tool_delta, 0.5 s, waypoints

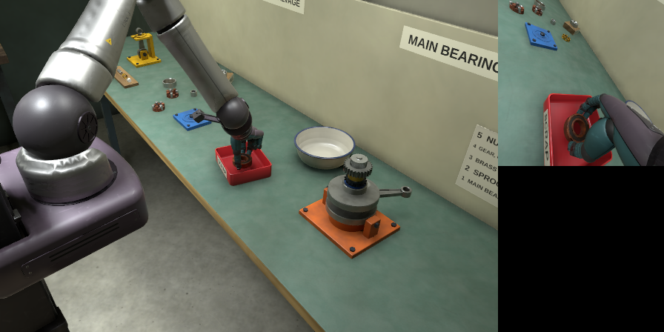R -23 656 956, 0 100 0, 29 0 96, 49, tips 16 15 124, 24 79 125, 7 79 125, -10 42 56, -22 42 51. Base. Camera 692, 0 58 81, 100 1 0

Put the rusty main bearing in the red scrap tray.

R500499518500500500505t500496500i500503500m500503500r500499500l501499500 B500500500
